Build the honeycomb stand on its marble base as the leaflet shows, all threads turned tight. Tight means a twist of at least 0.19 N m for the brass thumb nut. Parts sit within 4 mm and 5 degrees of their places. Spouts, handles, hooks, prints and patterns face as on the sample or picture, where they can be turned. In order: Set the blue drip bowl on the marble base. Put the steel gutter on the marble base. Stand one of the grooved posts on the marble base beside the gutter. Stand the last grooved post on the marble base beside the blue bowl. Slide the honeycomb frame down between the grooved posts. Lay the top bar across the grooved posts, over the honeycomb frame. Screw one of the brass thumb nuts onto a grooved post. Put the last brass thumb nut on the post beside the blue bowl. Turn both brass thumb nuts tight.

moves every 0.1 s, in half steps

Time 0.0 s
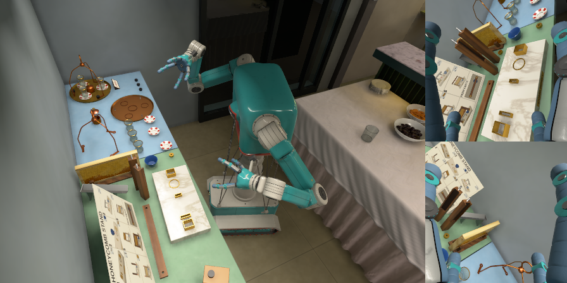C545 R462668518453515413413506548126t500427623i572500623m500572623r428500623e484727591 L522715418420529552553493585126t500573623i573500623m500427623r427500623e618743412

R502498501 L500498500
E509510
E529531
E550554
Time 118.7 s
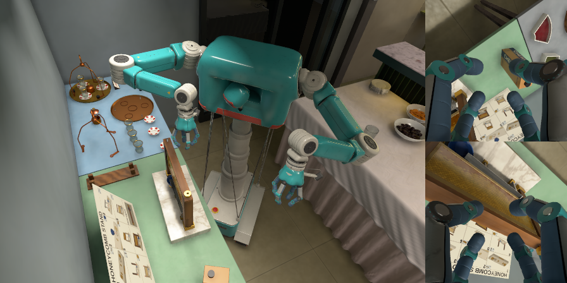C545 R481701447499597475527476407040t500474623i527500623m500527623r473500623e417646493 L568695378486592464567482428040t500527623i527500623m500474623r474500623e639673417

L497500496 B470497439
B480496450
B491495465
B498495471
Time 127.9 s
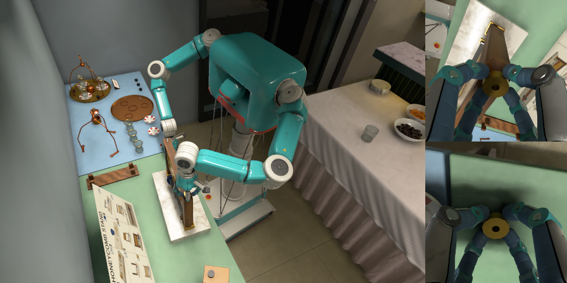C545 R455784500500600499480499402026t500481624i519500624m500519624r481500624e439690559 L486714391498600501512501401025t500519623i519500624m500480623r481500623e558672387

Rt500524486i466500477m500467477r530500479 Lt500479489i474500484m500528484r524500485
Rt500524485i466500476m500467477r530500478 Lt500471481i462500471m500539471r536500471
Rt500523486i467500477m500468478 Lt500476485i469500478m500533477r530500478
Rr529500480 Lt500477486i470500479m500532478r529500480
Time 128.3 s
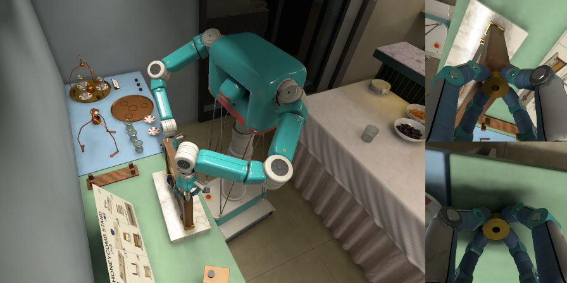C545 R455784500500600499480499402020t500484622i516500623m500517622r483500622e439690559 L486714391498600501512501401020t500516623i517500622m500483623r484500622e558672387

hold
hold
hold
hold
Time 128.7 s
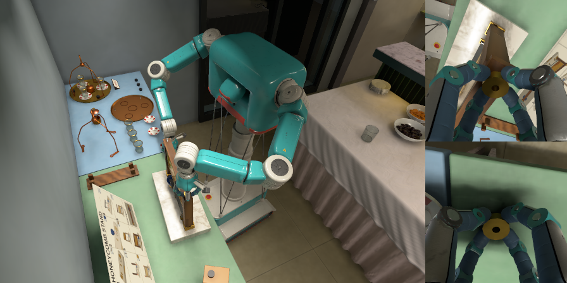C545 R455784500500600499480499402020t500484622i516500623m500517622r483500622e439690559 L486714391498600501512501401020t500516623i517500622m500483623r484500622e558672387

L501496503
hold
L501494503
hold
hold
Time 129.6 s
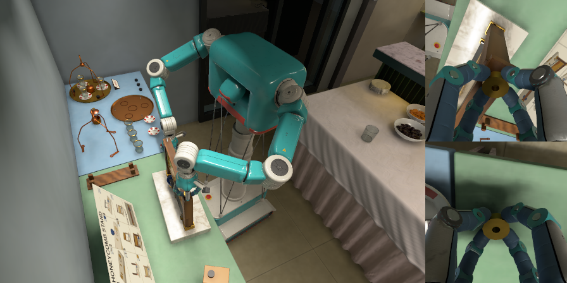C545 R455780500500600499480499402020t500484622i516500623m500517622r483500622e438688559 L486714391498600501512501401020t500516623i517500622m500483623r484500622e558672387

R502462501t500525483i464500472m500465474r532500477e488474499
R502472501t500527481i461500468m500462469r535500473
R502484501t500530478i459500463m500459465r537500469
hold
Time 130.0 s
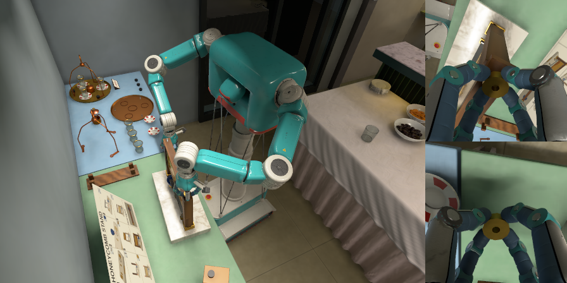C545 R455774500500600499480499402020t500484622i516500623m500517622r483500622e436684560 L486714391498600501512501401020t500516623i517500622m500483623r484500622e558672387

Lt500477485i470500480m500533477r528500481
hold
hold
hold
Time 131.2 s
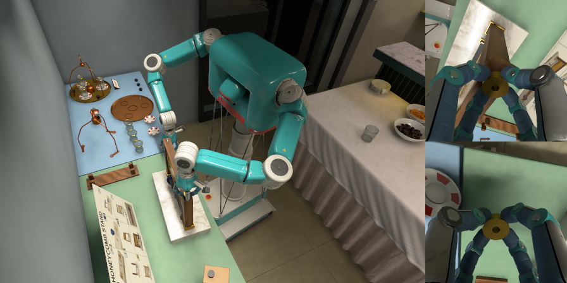C545 R455771499500600499484499401020t500484622i516500623m500517622r483500622e435682560 L486714391498600501512501401020t500516623i517500622m500483623r484500622e558672387

R502418487501478498500
R501400484500472500500
R501390481500468500500
R502388482501468498500e487426491
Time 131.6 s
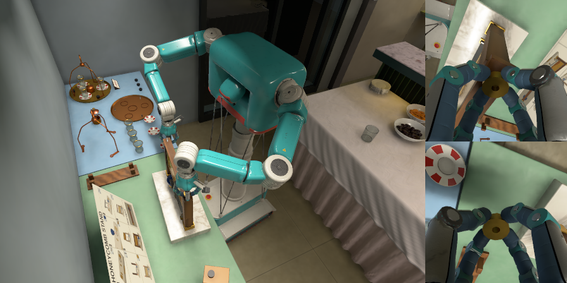C545 R455751496500600499503499400020t500484622i516500623m500517622r483500622e431669559 L486714391498600501512501401020t500516623i517500622m500483623r484500622e558672387

R501386481501468498500e491426489 Li471499481m499533476r528499482
R501386481500468500500e494428491
R502388479500468500500i459501463m499460465r537501470
R504392472501466498500
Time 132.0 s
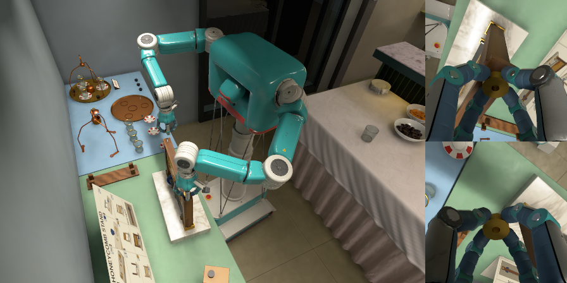C545 R455728492501600500527499404020t500484622i516500623m500517622r483500622e430654557 L486714391498600501512501401020t500516623i517500622m500483623r483500622e558672387

R505398460501464498500
R509414446501462498500
R512432436500462500500
R513448427500462500500
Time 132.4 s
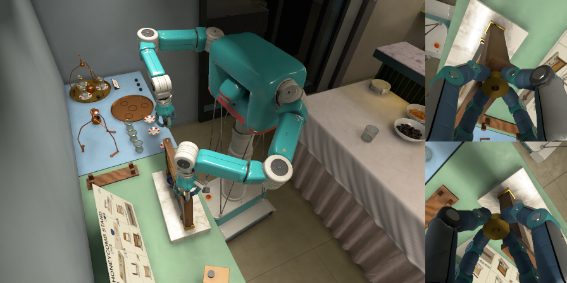C545 R457709481501600501553500415020t500484622i516500623m500517622r483500622e432645548 L486714391498600501512501401020t500516623i517500622m500483623r483500622e558672387

R513458422500462500500
R512474428500464500500
R511488440500470500500
R508506462500482500500
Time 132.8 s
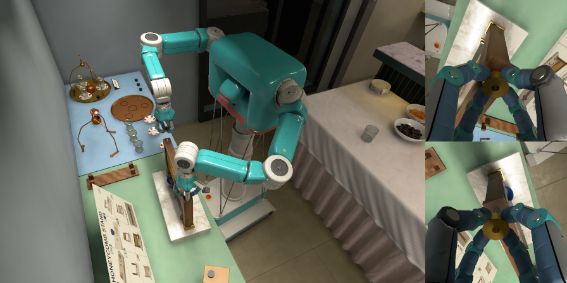C545 R459704465502600502573500431020t500484622i516500623m500517622r483500622e439644534 L486714391498600501512501401020t500516623i517500622m500483623r483500622e558672387

R506520484500486500500t500530477i460501463m499460465r537501470
R501516498500452500500i460501463m499460465r537501470e502508497 Lt500476484i471499481m499533475r527499482
R501504503499412502500i459501463m499460465r537501470e501498498
R503498502499392502500i459501463m499460465r537501471
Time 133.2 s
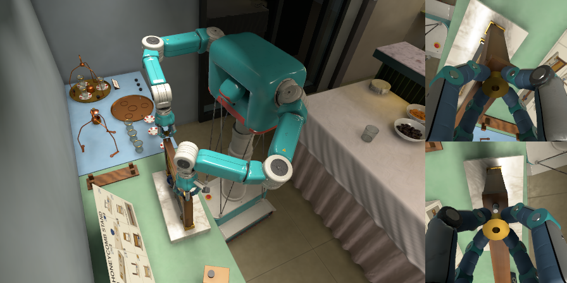C545 R459707463501600502592500461019t500484622i516500623m500517622r483500622e440646532 L486714391498600501512501401020t500516622i517500622m500483623r483500622e558672387

R503496502500388500500i459501463m499460465r537501471 Li471499481m499533475r527499482
R503496502500388500500i459501463m499460465r537501471 Li471499481m499533475r527499482
R503496502500396500500i460501463m499460465r537501471 Li471499481m499533475r527499482
R503498502500432500500i460501463m498460465r537501471e500500500 Li471499481m499533475r527499482
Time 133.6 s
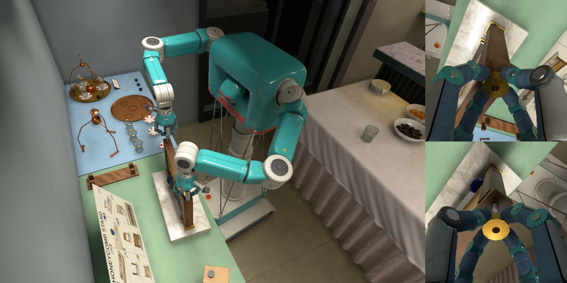C545 R459707463499600502592501539019t500484622i516500623m500517622r483500622e440647532 L486714391498600501512501401020t500516622i517500622m500483623r483500622e558672387

Ri460501463m498460465r537501471 Li471499481m499533475r527499482
R501496503i459501463m498460465r537501471 Li471499481m499533475r527499483
R501496503500500500500i459501463m498460465r537502471 Li471499481m499533475r527499483
Ri459501463m498460465r537502471 Li471499481m499533475r527499483
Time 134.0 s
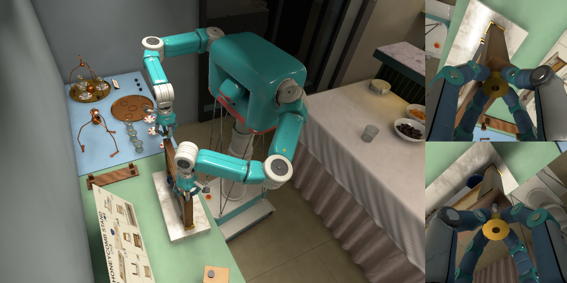C545 R459707463499600502587501549019t500484622i516500623m500517622r483500622e440647532 L486714391498600501512501401020t500516622i517500622m500483623r483500622e558672387

Ri459501463m498460465r537502471 Li471499481m499533475r527499483
R502500501i459501463m498460465r537502471 Li471499481m499534475r527499483
R502508501i459501463m498460465r537502471 Li471499481m498534475r527499483
R500516500499500502500i459501463m498460465r537502471 Li471499482m498534475r527499483
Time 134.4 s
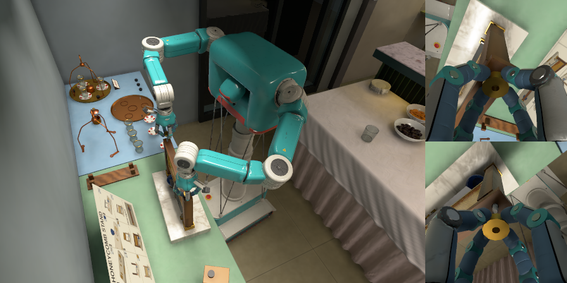C545 R459708463499600502587500549019t500484622i516500623m500517622r483500622e440647532 L486714391498600501512501401020t500516622i517500622m500483623r483500622e558672387

R500518500i460501463m498460465r537502471 Li471499482m498534475r527499483
R501516503i460501463m498460465r537502471 Li471499482m498534475r527499483
R501512503i460501463m498460465r537502471 Li471499481m498534475r527499483
R502508501i460502463m498460465r537502471 Li471499481m498534475r527499483
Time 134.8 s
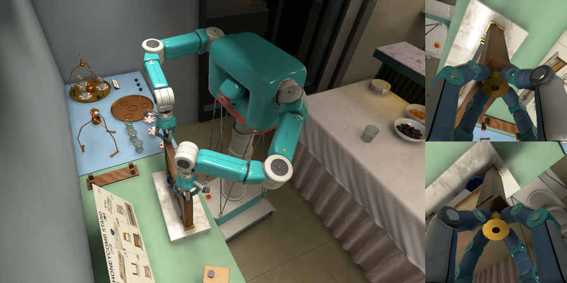C545 R459712463498600501587501549019t500484622i516500623m500517622r483500622e440650532 L486714391498600501512501401020t500516622i517500623m500483623r483500622e558672387

R502508501i460502463m498460465r537502471 Li471499481m498534475r527499483
R502510501i460502463m498460465r537502471 Li471499481m498534474r527499483
R502506501i460502463m498460465r537502471 Li471499481m498534474r527499483
R502500501i460502463m498460465r537502471 Li471499481m498534474r527498483
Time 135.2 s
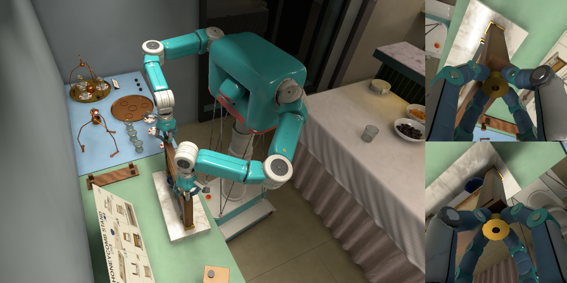C545 R459715463498600501587501549019t500484622i516500623m500517622r483500622e440651532 L486714391498600501512501401020t500516622i517500623m500483623r483500622e558672387

Ri460502463m498460465r537502471 Li471498481m498534474r527498483
Ri460502463m498459465r537502471 Li471498481m498534474r527498483
R502498501i460502463m498459465r537502471 Li471498481m498534474r527498483
R502500501i460502463m498459465r537502471 Li471498481m498534474r527498483
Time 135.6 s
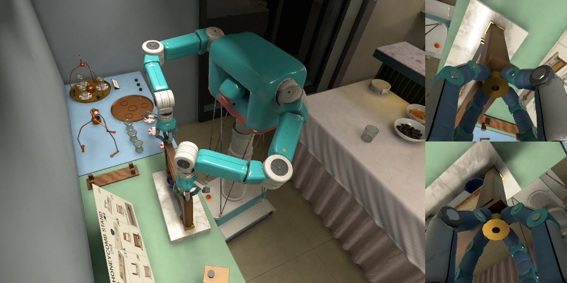C545 R459715463498600501587501549019t500484622i516500623m500517622r483500622e440651532 L486714391498600501512501401020t500516622i517500623m500483623r483500622e558672387

R502504501t499529478i460502463m498459464r537502471 Li471498481m498534474r527498483
Rt499529478i460502463m498459464r537502471 Li471498482m498534475r527498484
Rt499529478i460502463m498459464r537502471 Li471498482m498534475r527498484
Rt499529478i460502463m498459464r537502471 Li471498481m498534474r527498483
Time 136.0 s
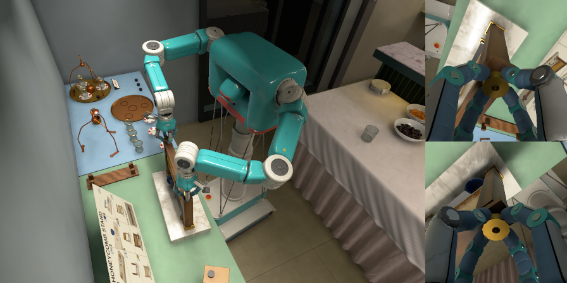C545 R459715463498600501587501549019t500484622i516500623m500517622r483500622e440652532 L486714391498600501512501401020t500516622i517500623m500483623r483500622e558672387

Rt499529478i460502463m498459464r537502471 Li471498481m498534474r527498483
R502502501500508500500t499529478i460502463m498459464r537502471 L502496501500508500500i471498481m498534474r527498483
R502502501499542502500t499529478i460502463m498459464r537502471 L502496501500544500500i471498481m498534474r527498483
R502502501499582502500t499529478i460502463m498459464r537502471e501498498 L502496501500584500500i471498481m498534474r527498483
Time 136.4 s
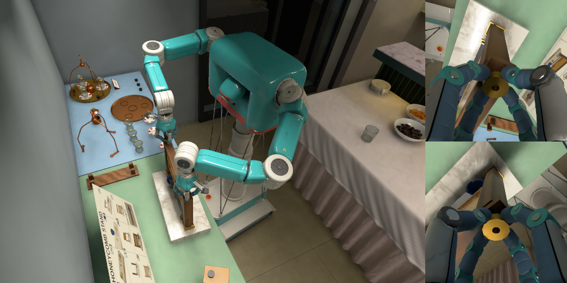C545 R459715463498600501592502538019t500484622i516500623m500517622r483500622e440652532 L486714391498600501499501400020t500516622i517500623m500483623r483500623e558672387

R502502501499602502500t499529478i460502463m498459464r537502471 L502496501500604500500i471498481m498534474r527498483
R501502503499604502500t499529478i460502463m498459464r537502471 L502496501500608500500i471498481m498534474r527498483
R501502503496606502500t499529478i460502463m498459464r537502471 L502496501498608499500i471498482m498534474r527498483
R501502503498608503500t499529478i460502463m498459464r537502471e501496498 L502496501500608500500i471498482m498534474r527498483
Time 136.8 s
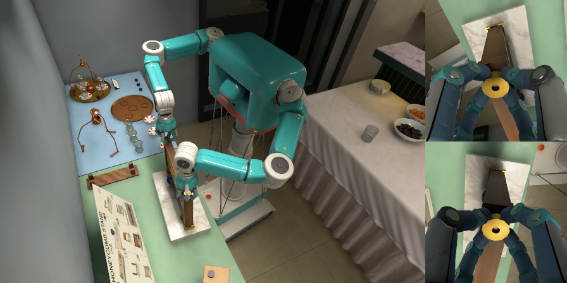C545 R459715463498600501594502465019t500484622i516500623m500517622r483500622e440652532 L486714391499600501429499429020t500516622i517500623m500483623r483500623e558669386

R501502503499606502500t499529478i460502463m498459464r537502471 L502496501500608500500i471498482m498534474r527498483
R502502501499606502500t499529478i460502464m498459464r537502471 L502496501500608500500i471498482m498534474r527498483
R501502503498606503500t499529478i460502464m498459464r537502471 L502496501500610500500i471498482m498534474r527498483
R501502503498606503500t499529478i460502464m498459464r537502471e500500500 L502496501500610500500i471498481m498534474r527498483
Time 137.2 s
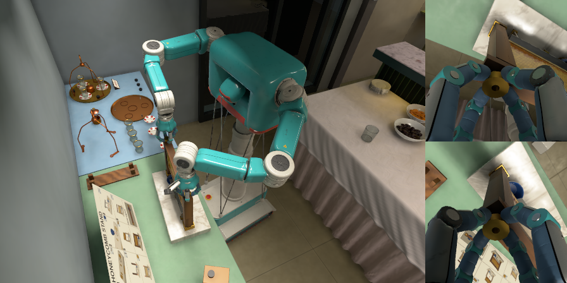C545 R459715463498600501543502410019t500484622i516500622m500517622r483500622e440651532 L486714391499600501400499501020t500516622i517500623m500483623r483500623e558667386

R501502503499606502500t499529478i460502464m498459464r537502471 L503496499500608500500i471498481m498534474r527498483
R499502502499606502500t499529478i460502464m498459464r537502471 L502496501500608500500i471498482m498534474r527498483
R499502502499606502500t499529478i460502464m498459464r537502471e501498498 L500496500500608500500i471498482m498534474r527498483
R501502503498606503500t499529478i460502464m498459464r537502471 L502496501500608500500i471498482m498534474r527498483
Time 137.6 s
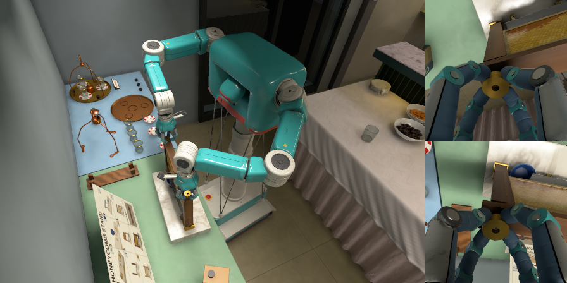C545 R459715463498600501468501405019t500484622i516500622m500517622r483500622e440651531 L486714391499600500431499572020t500516622i517500623m500483623r483500623e558665385

R501502503498606503500t499529478i460502464m498459464r537502471 L502496501502608501500i471498482m498534474r527498483
R501502503497606501500t499529478i460502464m498459464r537502471 L502496501500606500500i471498482m498534474r527498483
R499502502497606501500t499529478i460502464m498459463r537502470e499500502 L500496500500608500500i471498482m498534474r527498484
R501502503499606502500t499529478i460502464m498459463r537502470 L500496500500608500500i471498482m498534474r527498484
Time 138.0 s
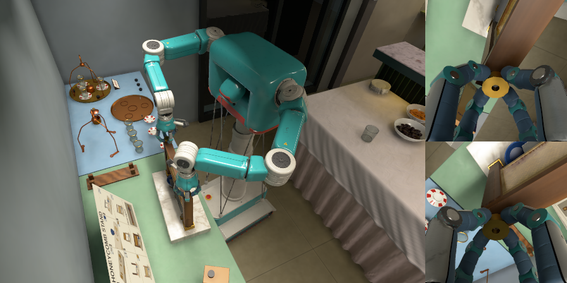C545 R459715463498600501411499455019t500484622i516500622m500517622r483500622e440650532 L486714391499600500503500600020t500516622i517500623m500483623r483500623e559664385

R501502503499606502500t499529478i460502464m498459463r537502471 L502496501500608500500i472498482m498534474r527498483
R501502503498604503500t499529478i460502464m497459464r537502471 L502496501500608500500i472498482m498534474r527498483
R501502503498604503500t499529478i460502464m497459464r537502470e501496498 L502496501500608500500i472498482m498534474r527498483
R501502503499606502500t499529478i460502464m497459463r537502470 L502496501500608500500t499476484i472498482m498534474r527498483
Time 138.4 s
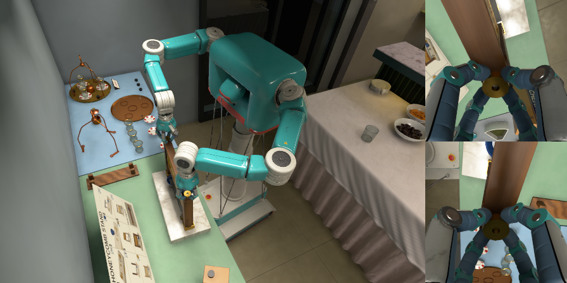C545 R459715463498600501404498529019t500484622i516500622m500517622r483500622e440650532 L486714391499600500574501567020t500516622i517500623m500483623r483500623e559662385

R501502503499606502500t499529478i460502464m497459463r537502470 L500496500500608500500t499476484i472498482m498534474r527498483
R501502503499600502500i460502464m497459464r537502471e501498498 L500496500500602500500t499476484i472498482m497534474r527498483
R501502503499564502500i460502464m497459464r537502471 L502496501500564500500t499476484i472498482m497534474r527498483
Ri460502464m497459464r537502471 L502496501500524500500t499476484i472498482m497534474r527498483
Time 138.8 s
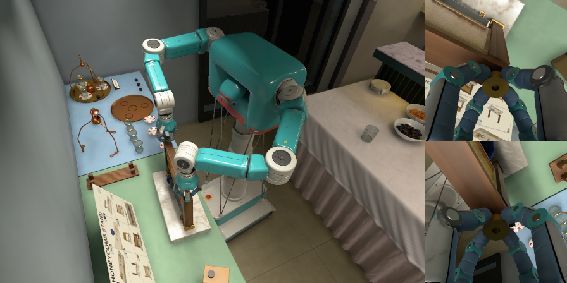C545 R459715463498600501442498581019t500484622i516500622m500517622r483500622e441649531 L486714391499600500600501508020t500516622i517500623m500483623r483500623e559661385

Rt499529478i460502464m497459463r537502470 Lt499476484i472498482m497534474r527498483
Rt499529478i460502464m497459463r537503470 Lt499476484i472498482m497534474r527498483
Rt499523485i467502475m498466475r530502480 Lt499481489i478498488m498528482r521498488
Rt500508496i487501494m499487494r512501495 Lt500493497i492499497m499511496r508499497
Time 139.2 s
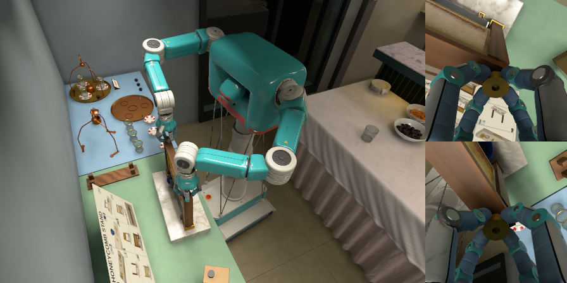C545 R459715463498600501443498582020t500484622i516500623m500517622r483500622e441649531 L486714391499600500600501506020t500516623i517500623m500483623r483500623e559661385

Rt500499500i501500500m500501500r499500500 Lt500501500i501500500m500499500r499500500
Rt500498500i502500500m500502500r498500500 Lt500502500i502500500m500498500r498500500
Rt500497500i502500500m500503500r497500500 Lt500503499i503500499m500497499r497500499
Rt500497500i503500500m500503500r497500500 Lt500503499i503500499m500497499r496500499
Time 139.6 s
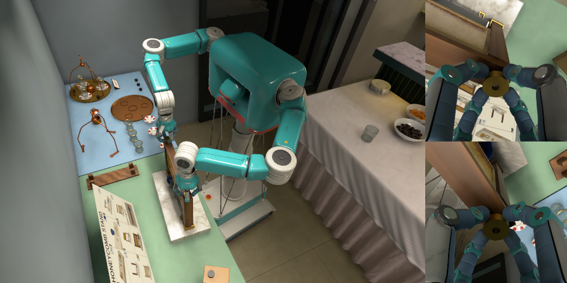C545 R459715463498600501443498582025t500481622i519500623m500520623r480500622e441649531 L486714391499600500600501506026t500519623i520500623m500480623r481500623e559661385

Rt500497500m500503500r497500500 Lt500505500i504500500m500496500r495500500
Rr499500500
Ri503500500m500502500r499500500
Rt500499500r499500500
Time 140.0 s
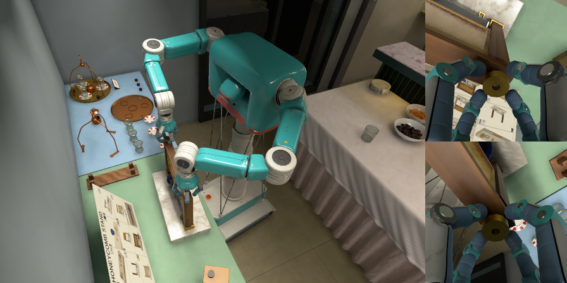C545 R459716463498600501443498582031t500478622i521500623m500522623r478500622e441649531 L486714391499600500600501506034t500524623i523500623m500477623r476500623e559661385

R502496501500494500500t500499500 L502498501500492500500
R502496501501458498500t500498501i502500500m500501500r498500501 L502498501500458500500
R502496501501418498500 L502498501500418500500
R502498501501398498500 L502498501500398500500e499512502
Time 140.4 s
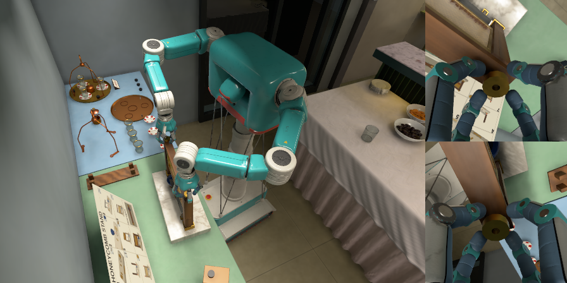C545 R459716463498600501421498561034t500477623i524500623m500523623r477500623e440650532 L486714391499600501593501536034t500524623i524500623m500476623r476500623e559662385

R502498501501396498500 L502496501500396500500
R502498501501396498500e499500502 L502496501500396500500
R502498501503394499500 L502498501500394500500
R502496501503394499500 L501498503500394500500
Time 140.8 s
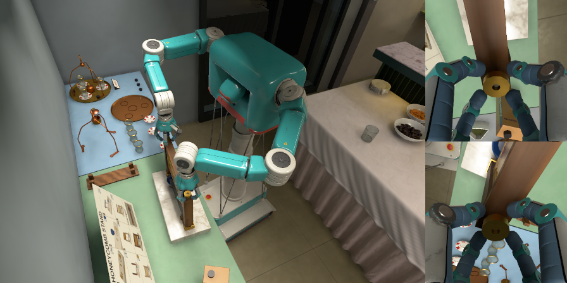C545 R459716463498600501401498488034t500476623i524500623m500524623r476500623e440650532 L486714391499600501542500591034t500524623i524500623m500476623r476500623e559664385

R502496501501396498500 L501496503499396502500
R502496501501394498500e499502502 L502496501499396502500
R502498501501394498500 L502498501500394500500
R502498501503394499500 L502498501500394500500
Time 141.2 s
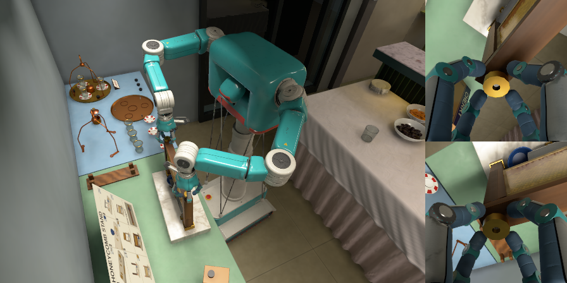C545 R459716463498600500437499422034t500476623i524500623m500524623r476500623e440651532 L486714391498600501466499594034t500524623i524500623m500476623r476500623e559664385

R502498501503396499500e501498498 L502498501500396500500
R502496501501394498500 L502496501500394500500
R502496501501394498500 L502496501500394500500
R502496501501394498500 L502498501500394500500
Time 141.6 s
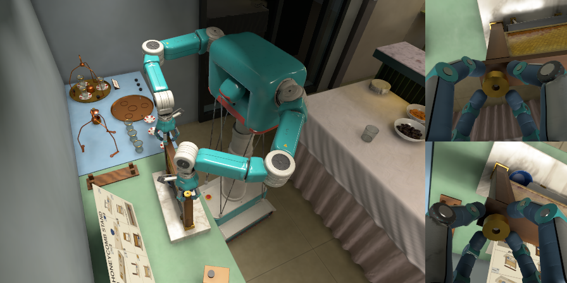C545 R459716463499600500509500400034t500476623i524500623m500524623r476500623e440651532 L486714391499600501410499544034t500524623i524500623m500476623r476500623e559666386

R500496500501394498500 L500498500500394500500
R502496501500394500500e499496502 L502496501500396500500
R502498501500394500500 L501496503500396500500
R501496503502396501500 L501498503500396500500
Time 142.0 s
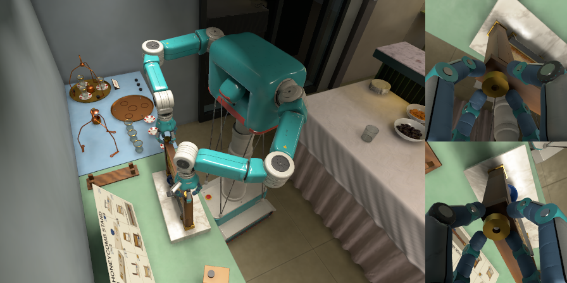C545 R459715463499600500577501436034t500476623i524500623m500524623r476500623e440651532 L486714391499600501405499468034t500524623i524500623m500476623r476500623e558668386

R502496501501396498500 L502496501500394500500
R502498501501394498500e500500500 L502498501500394500500e499516504
R502498501500394500500 L502498501498396499500
R502496501500394500500 L502498501500396500500
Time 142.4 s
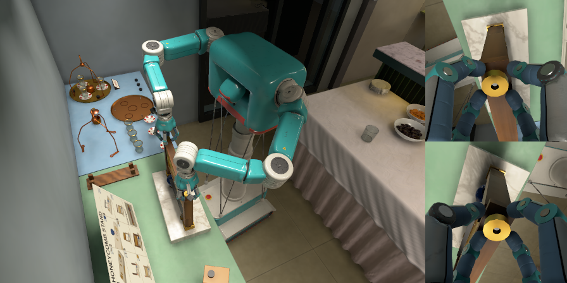C545 R459715463499600500600501509034t500476623i524500623m500524623r476500623e440652532 L486714391499600501455500411034t500524623i524500623m500476623r476500623e558670387

R502496501500396500500 L502496501499396502500
R502496501500394500500 L501496503500394500500
R502496501500394500500e500496500 L501496503500394500500
R502498501500394500500 L502498501500394500500
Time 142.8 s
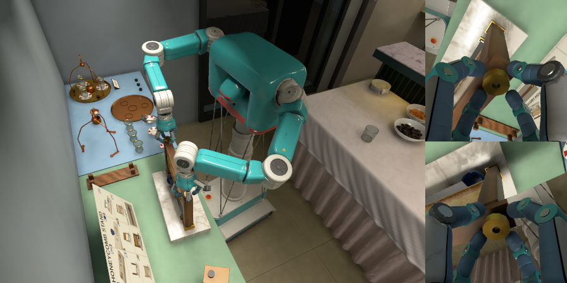C545 R459715463500600500565501576034t500476623i524500623m500524623r476500623e440652533 L486714391499600500530501405034t500524623i524500623m500476623r476500623e558672387

R502496501500396500500 L503498499500396500500
R502498501501394498500 L502498501500394500500
R502496501500400500500 L499496502500400500500
R502498501500438500500 L501496503500438500500
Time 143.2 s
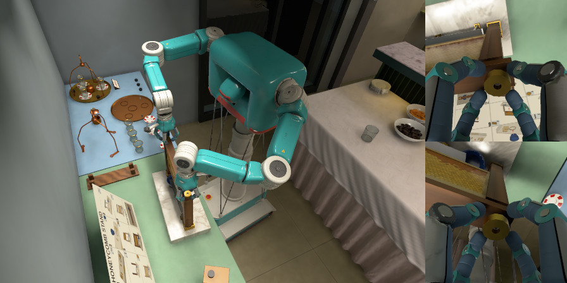C545 R459715463500600500495500600034t500476623i524500623m500524623r476500623e440653533 L486714391499600500587501451034t500524623i524500623m500476623r476500623e557675388

R501498503500478500500 L503496499500478500500
R502498501500496500500
R502496501t500505500i496500500m500496500r505500500 L502498501t500496500i496500500m500504500r504500500
Ri495500500m500495500r506500500 Li495500500m500505500
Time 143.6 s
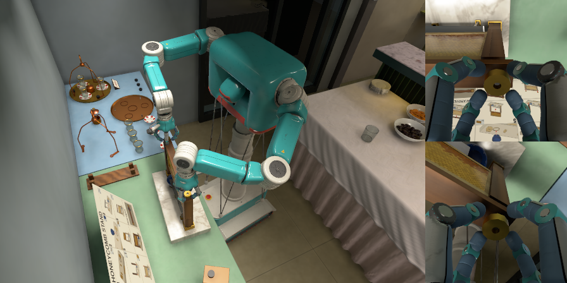C545 R459715463500600500485500599033t500477623i523500623m500523623r477500623e440653533 L486714391499600501592501460033t500523623i523500623m500477623r476500623e557675388

Rt500506500i495500500 Lt500495500i495500500r505500500
Rt500506500i495500500m500495500r506500500 Lt500495500i495500500m500505500r505500500
Rt500504500i495500500m500495500r502500500 Lt500501500i495500500m500505500r505500500
Rt500502499i499500500m500499500r502500499 Li497500500m500505500r502500500
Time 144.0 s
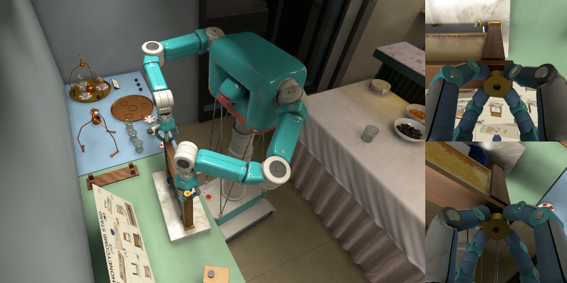C545 R459715463500600500485500599024t500482624i519500624m500519624r481500624e440653533 L486714391499600501592501460024t500520624i518500624m500482623r481500623e557675388

Rt500513492i482500490m500482490r520500489 Lt500498499i497500499m500502499r502500499
Rt500525484i468500477m500467477r535500476 Lt500484493i480500489m500518490r519500490
Rt500532476i460500464m500460464r542500463 Lt500473485i466500475m500532476r534500476
Rt500530477i461500466m500461466r540500464 Lt500469478i459500463m500540464r541500464
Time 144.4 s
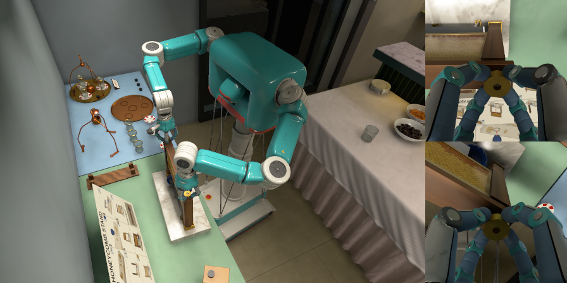C545 R459715463500600500485500599020t500484623i517500622m500517622r483500623e440653533 L486714391499600501592501460020t500518623i517500623m500484623r483500623e557675388

Ri462500467r540500465 Lm500539465r540500465
Rt500529478 Li460500465r539500466
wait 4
R502494501
R502492501
hold
hold
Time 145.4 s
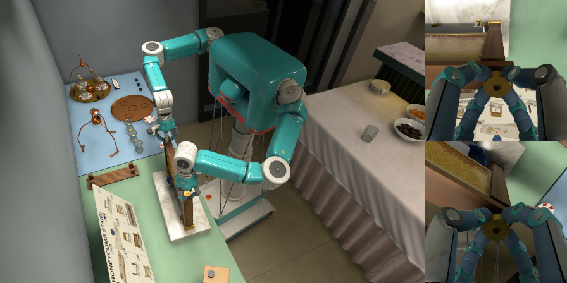C545 R459715463500600500485500599020t500484622i516500622m500517622r484500623e440653533 L486714391499600501592501460019t500517622i516500623m500485622r483500622e557675388

R503494502500542500500e500490500 L502494501499542502500e501500498
R503494502500586500500 L502496501500586500500
R501492503499604502500 L502496501500604500500
R501494503499606502500 L502496501500604500500
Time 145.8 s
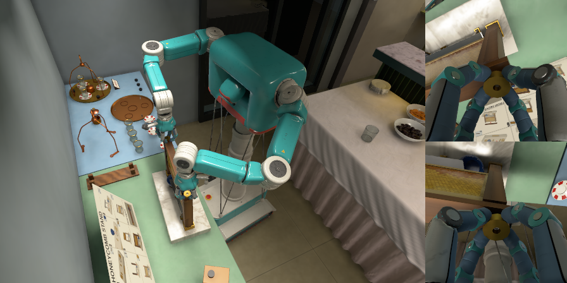C545 R459715463500600500534500594020t500484622i516500622m500517622r484500623e440652533 L486714391499600501562501421019t500517622i516500623m500485622r483500622e557674388

R502494501500606500500 L502496501500606500500
R502494501500606500500e501492498 L502496501500604500500
R502494501500606500500 L502496501499606502500
R503492502500606500500 L502496501499606502500i461499465r539499466
